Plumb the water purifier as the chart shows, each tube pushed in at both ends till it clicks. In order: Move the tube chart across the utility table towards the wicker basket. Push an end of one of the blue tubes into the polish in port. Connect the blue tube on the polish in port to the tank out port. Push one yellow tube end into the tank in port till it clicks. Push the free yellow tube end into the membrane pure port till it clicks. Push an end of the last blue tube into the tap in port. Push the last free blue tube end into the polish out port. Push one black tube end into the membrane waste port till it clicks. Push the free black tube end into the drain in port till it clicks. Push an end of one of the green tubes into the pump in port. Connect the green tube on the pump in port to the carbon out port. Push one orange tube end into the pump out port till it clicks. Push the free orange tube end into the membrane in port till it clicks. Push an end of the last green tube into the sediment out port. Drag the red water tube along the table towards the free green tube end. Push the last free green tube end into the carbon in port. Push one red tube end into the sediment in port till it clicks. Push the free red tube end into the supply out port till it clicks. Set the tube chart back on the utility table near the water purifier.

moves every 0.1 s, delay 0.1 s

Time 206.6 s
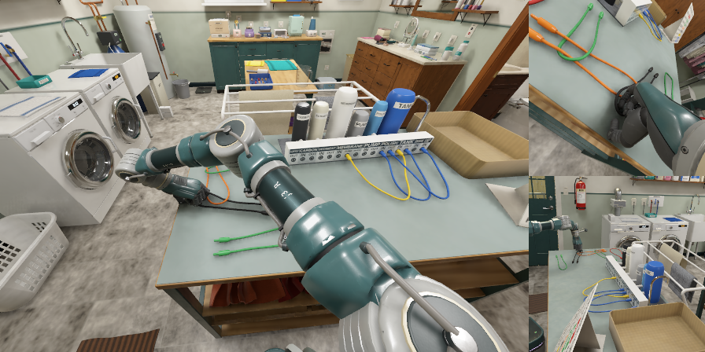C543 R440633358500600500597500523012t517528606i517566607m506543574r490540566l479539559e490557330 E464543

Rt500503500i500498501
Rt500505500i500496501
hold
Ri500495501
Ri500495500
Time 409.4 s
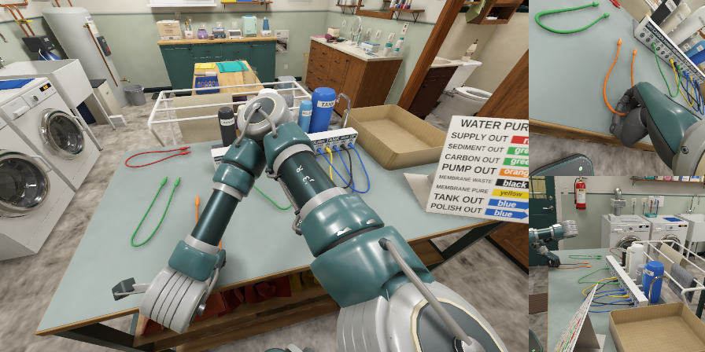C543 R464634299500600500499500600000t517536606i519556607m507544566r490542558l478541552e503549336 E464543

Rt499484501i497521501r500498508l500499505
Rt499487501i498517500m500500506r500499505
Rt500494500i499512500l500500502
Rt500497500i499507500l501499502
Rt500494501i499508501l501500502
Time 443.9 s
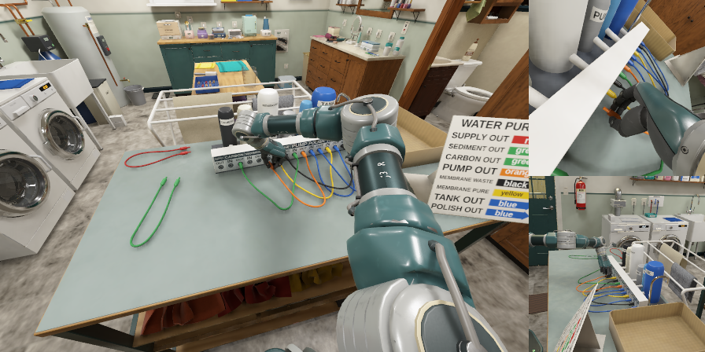C543 R507623396494600504592504538009t516536623i523561624m506559624r490543556l478542551e552550338 E464543

R499499499
R498499503
R497500508
R497500509500501500500
R498499507
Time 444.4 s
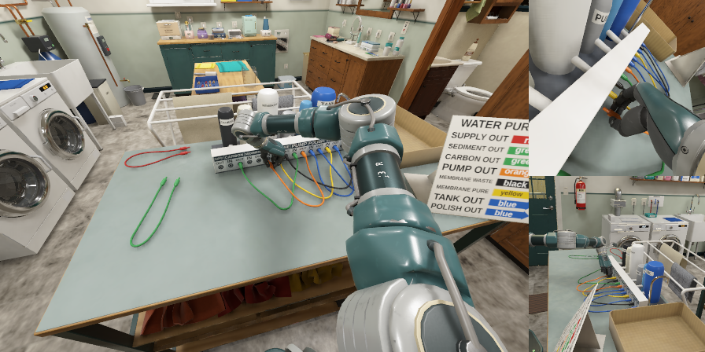C543 R506623399494600504593504538009t516536623i523561624m507559624r490543556l478542551e550550339 E464543

R498499505
R498499504
R499499502
hold
hold
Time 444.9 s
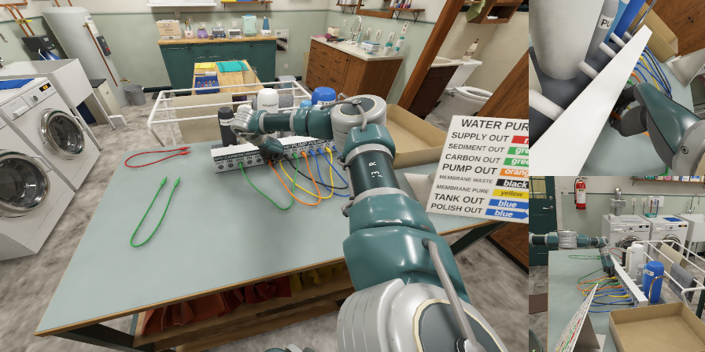C543 R505623401494600504593504537008t516536623i523561624m507559624r490543556l478542551e548551339 E464543

Rt502524489i498489496m499487493
R499499500501501500500t503528486i498487495m499485492
R499499501501502500500t503529486i498486495m498483492
R499499502500503500500
R498499504500505500500m499483491
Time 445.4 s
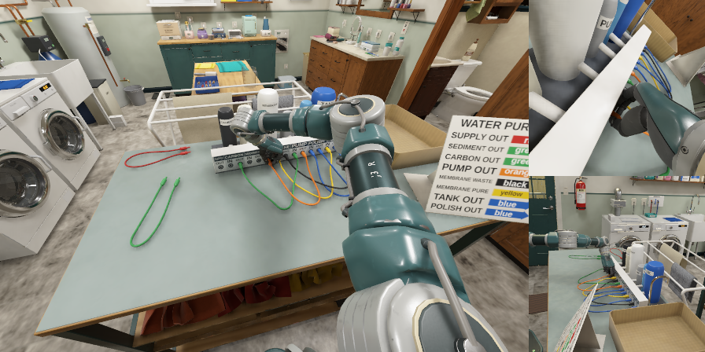C543 R505623402494600504594504534007t514537623i523560624m502558624r490543556l478542551e547551340 E464543

R497499505501505500500t504529486
R498499504501504500500
hold
hold
R500500499t504523490i499490496m501487493
R500500498t501508497i500496499m501496498
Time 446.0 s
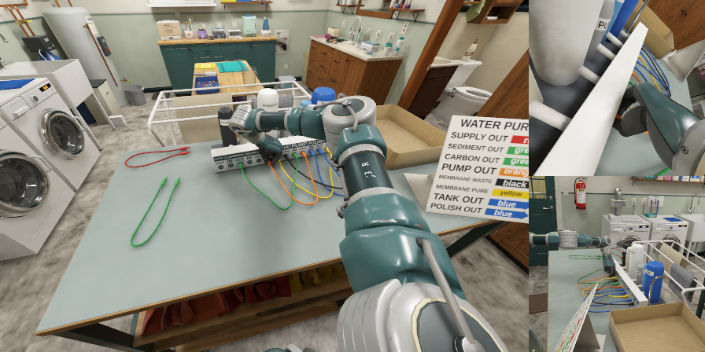C543 R504623403495600505595504530007t514537623i523560624m504558624r490543556l478542551e544551340 E464543

R500499498t500499500i500501500m500501500
R500499498t500499500i500501500
R500499497500501500500t500499500i500502500m499501500
R500500496501503500500t500498500i500502500m499502500
R501500490503510499500t500498500i500503500m499503500
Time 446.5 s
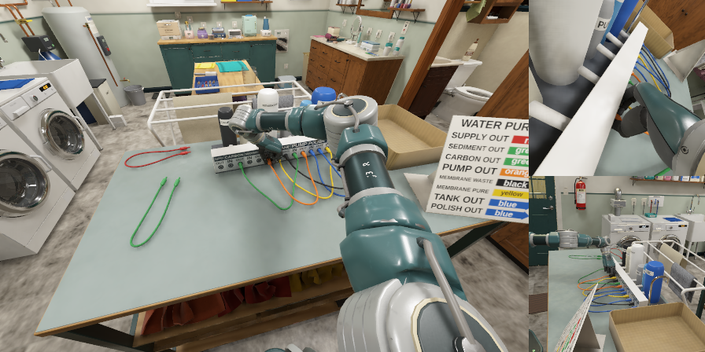C543 R505623402495600505596504529012t514534624i523562625m504561625r490543556l478542551e545551340 E464543

R502501485505517498500t500498500i500501500
R503501483506521498500t500497500m501501500r500499502l500499502
R503501484506520499500t501501501i501500501m503499501r500498510l501497509
R502500490504513499500t501503501i501497501m503497501
Rm502496500
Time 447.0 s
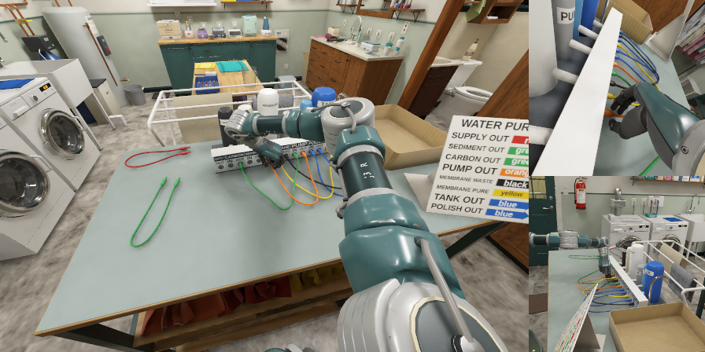C543 R506623396500599516600500499015t514533624i524563626m506562626r490540564l479539558e544552340 E464543

Rt501505500i500494500m501494500
Rt501505500i500494500m500494500
Rt500505500i500494500m500494500
Rt500505500i500493500m500493499
Rt500507499i500493499m500492498
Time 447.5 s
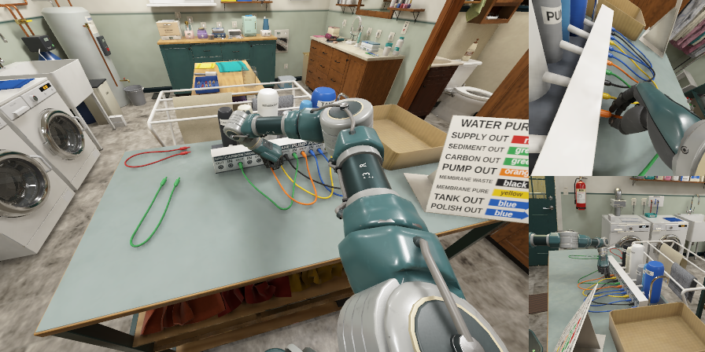C543 R506624396501599516600500498005t515536625i524556626m506558627r490541566l479539560e543553340 E464543

Rt500509499i499498499m500496498
Rt501516495i498492497m499491496r500500499l500501499
Rt502528488i496486494m498485492r500500497l500500497
Rt504538480i495479491m498478488l501500497
Rr500500497l501500497
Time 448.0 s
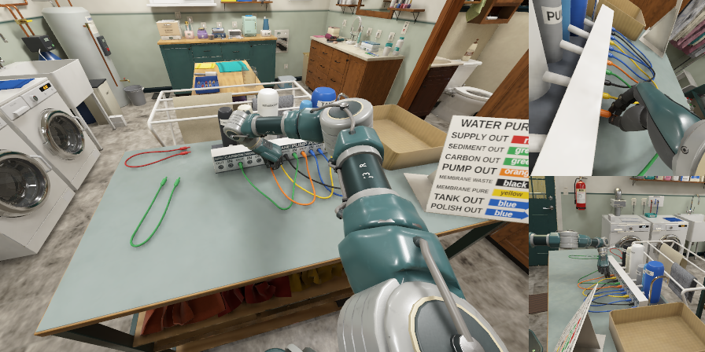C543 R506624396500599516600500498002t515538625i524554626m505556627r490541564l479539557e543553340 E464543

Rt505538480i495480491r500500497l501501497
hold
R501500499r500500497l500500498
Rr500500497l500500498
R501499501l500500498
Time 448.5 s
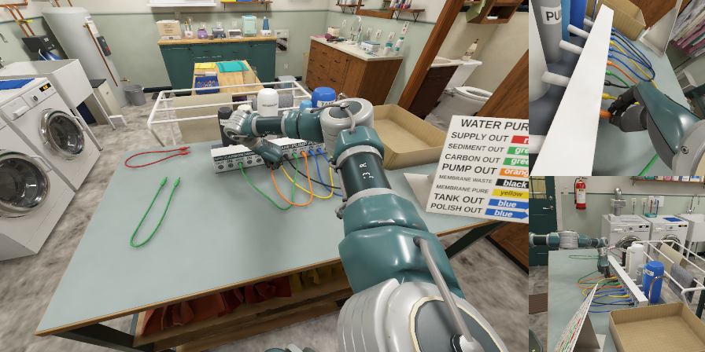C543 R506624396501599516600500498001t515538625i526553626m506556627r491541560l479540554e543553340 E464543

Rr500501497l500501498
hold
Rr499501498l500501499
Rr499501499l500501499
hold
Rr500502499
R498499503501503501500
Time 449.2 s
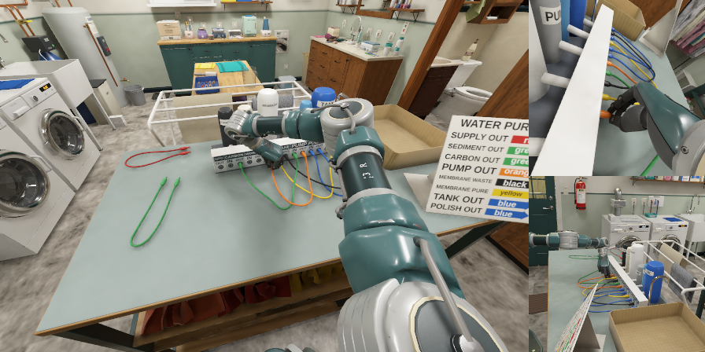C543 R507624397501599515600500498001t515538625i526552626m506556627r490542556l478541551e543553340 E464543

R496500507501507501500
R495499509502509501500
R494498511503508501500
R494498510502505501500
R495498509
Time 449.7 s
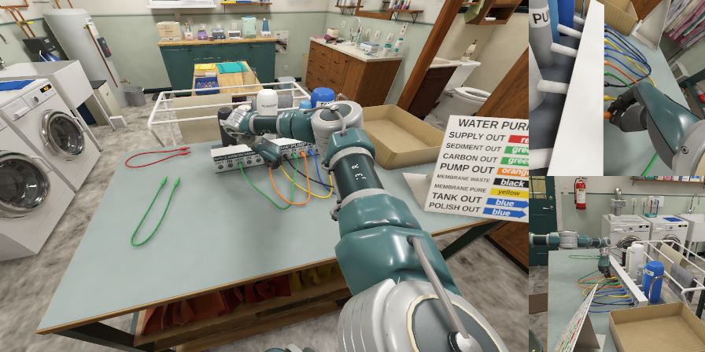C543 R506623399502599515599500485000t514539625i526553626m505555627r490543556l478541551e538554342 E464543

R495497508
R495497508
R497498506502500500500
R497497506
R497497506
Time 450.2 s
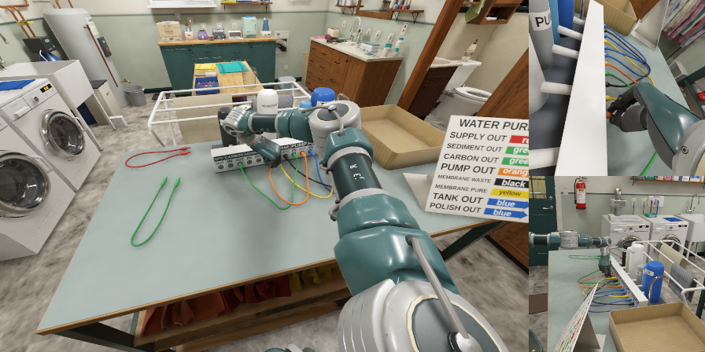C543 R505623399502599516599500485000t515539625i526553626m505555627r490543556l478541551e538554342 E464543

R497497506
R496497505
R495497505
hold
R495498505501499501500
R497499503501494500500
R500500501500489500500
R501500499500489500500
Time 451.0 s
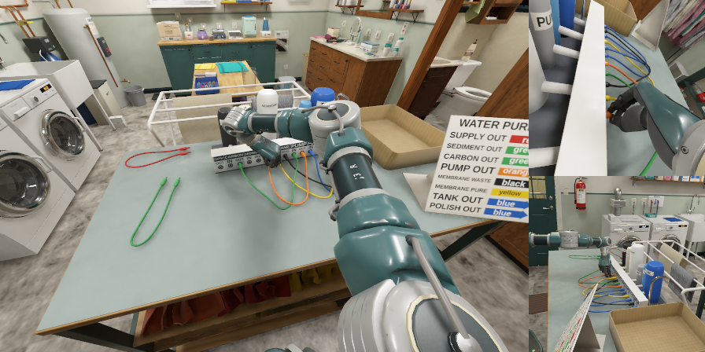C543 R506623399501599516600500492000t515539625i526553626m505555627r490543556l478541551e540553341 E464543

R502500498500492500500
R501500498500495500500
R500500498
hold
hold
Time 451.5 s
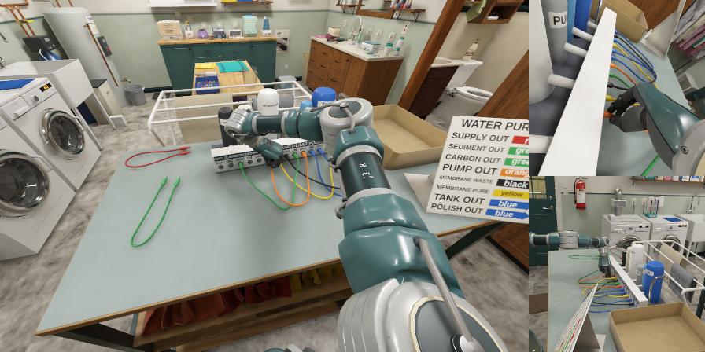C543 R506623398500599515600500500000t515539625i527553626m505555627r490543556l478541551e543552340 E464543

R499500499500501500500t504534483i493484492m500483490r500499501
R498500500500502500500t502515493i496495497m500495495r500498503l500500503
Rt501493498i499510499m502509498r500499505l501498507
R499500497t502485499i501513499m503513499r500498506
Rt501483500i501516499m502514500l500499503
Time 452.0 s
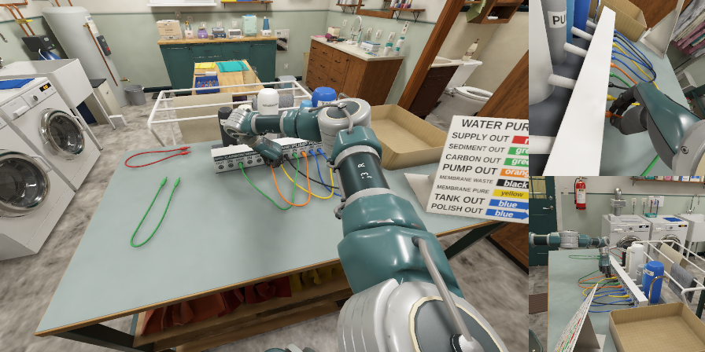C543 R506623398500599515600500498019t515530624i524564625m506566625r490541562l479539557e542553340 E464543

R499497497t500489501i500509500m501508501r500500502l500500502
R500488493499495501500t500497500m501502500r500500502l500500502
R503479487498490501500m500499500r500500502
R509477476497485501500t500501500i500499500r500500502
R512481465496483501500r500500502
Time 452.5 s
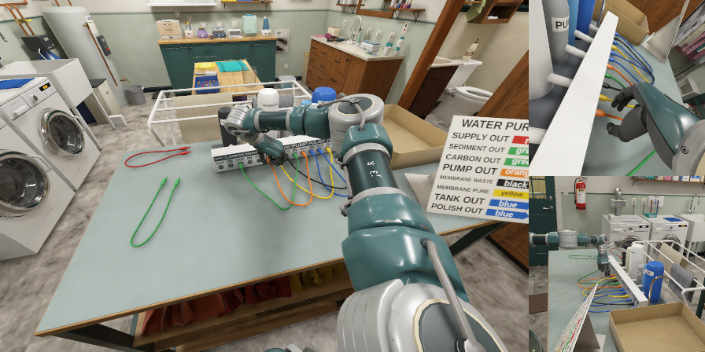C543 R508616391497599512599501514031t515524624i524570625m506569625r490541565l478539559e550549338 E464543

R512487463495484501500
R510490468496487501500e531495489
R505495480e518497493
R501498491499498500500e505499498
Re500499500
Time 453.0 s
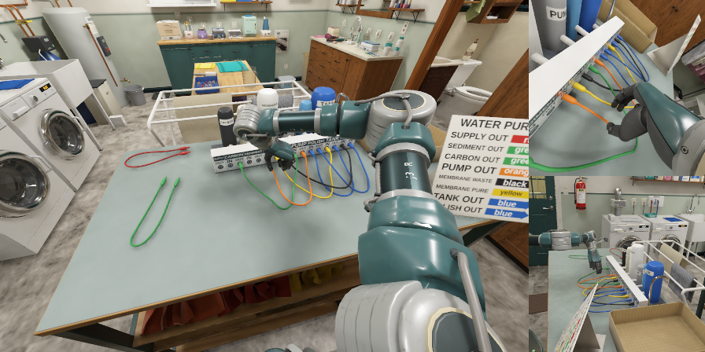C543 R511612380494600507596503529030t515524624i524569625m506569625r490541566l479539559e563547334 E464543

hold
R500499499
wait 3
B501502500
B504510500
B509522501
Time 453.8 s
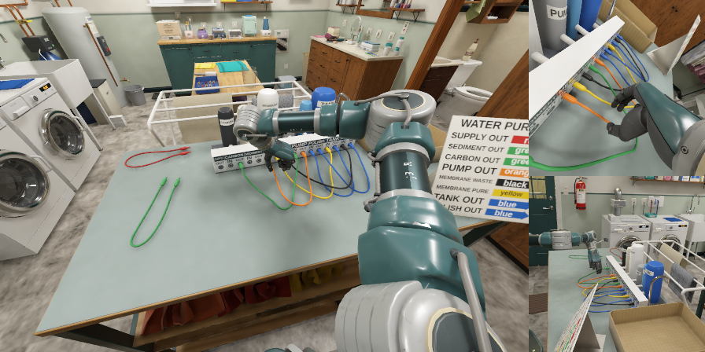C543 R511612380494600507596503529030t515524624i524569625m506569625r490541566l479539559e562546334 E464543

B515534502
B520544502
B523552502
B525558502
B526561502
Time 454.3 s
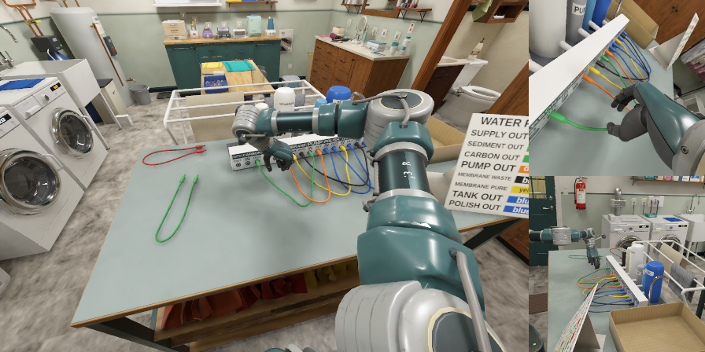C543 R511612380495600507596503529030t515524624i524569625m506569625r490541566l479539559e559546334 E464543

B527561502
B526560502
B525556502
B522551502
B519543502
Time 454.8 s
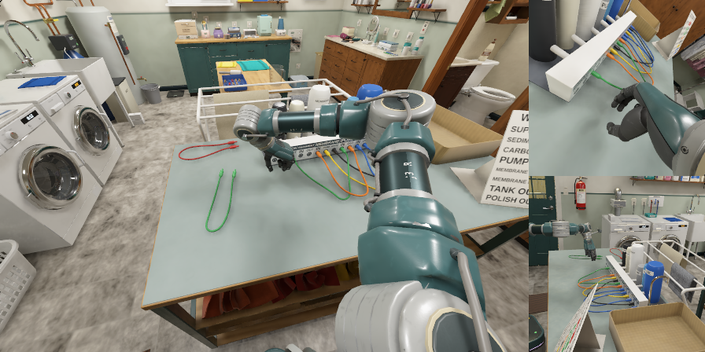C543 R512612380495600507596503529030t515524624i524569625m506569625r490541566l479539559e561546334 E464543

B514533501
B510522501
B505511500
hold
hold
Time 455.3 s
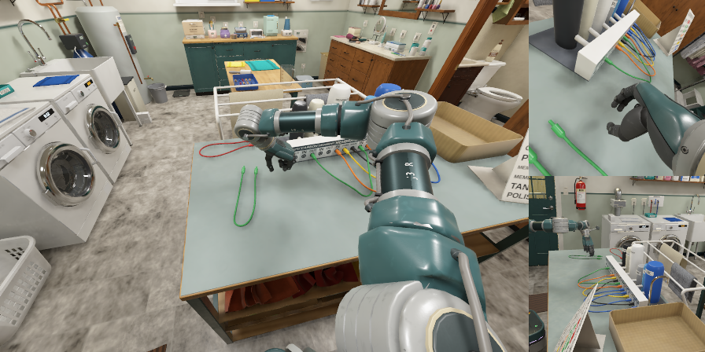C543 R512612380495600507596503529030t515524624i524569625m506569625r490541566l479539559e564546334 E464543

hold
hold
hold
hold
hold
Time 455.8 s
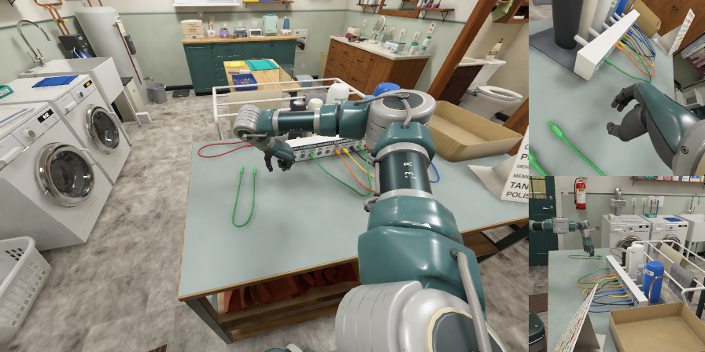C543 R511612380495600507596503529030t515524624i524569625m506569625r490541566l479539559e563546334 E464543

hold
R488502503500505499500
R474504509500511499500
R462507514500517498500
R459507515499520498500
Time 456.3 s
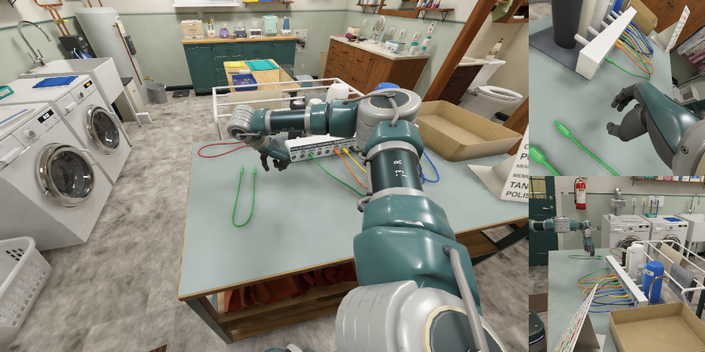C543 R502614384497600507599502515030t515524624i524569625m506569625r490541566l479539559e549547339 E464543

R463507513499517498500
R471505509500511499500
R485502504
R496500500501502500500
R501499499
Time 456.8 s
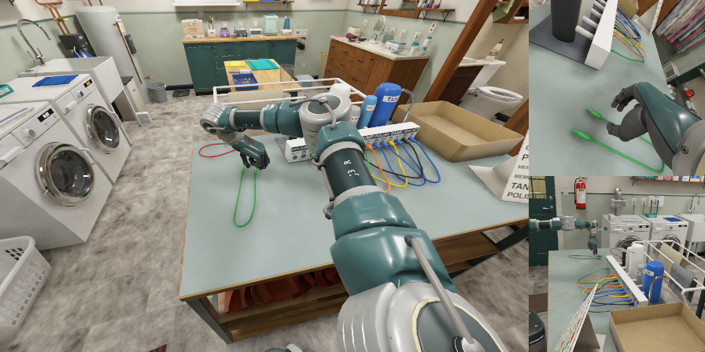C543 R491617388501600506600500497030t515524624i524569625m506569625r490541566l479539559e532550340 E464543

hold
hold
hold
hold
hold
